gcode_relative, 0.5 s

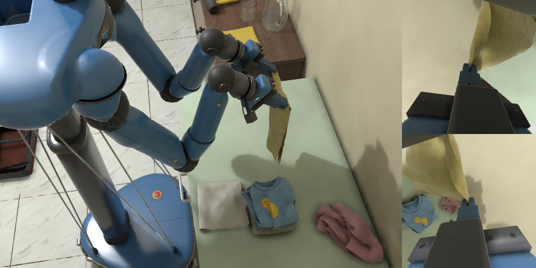R 551 -138 1231, 78 2 -62, 62 -3 78, 2. L 549 -2 1230, 79 -2 -62, -62 -3 -79, 3. Base. Camera 262 -886 2172, 4 58 -81, 99 -13 -5

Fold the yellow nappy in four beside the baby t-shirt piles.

T1 G91 G1 X0.4 Y0.7 Z0.6 A0.2 B-0.1 C0.0 S0.4
T2 G91 G1 X0.0 Y0.0 Z0.0 A0.0 B0.0 C0.0 S0.0
M100 (base) -60.7 -56.0 0.0
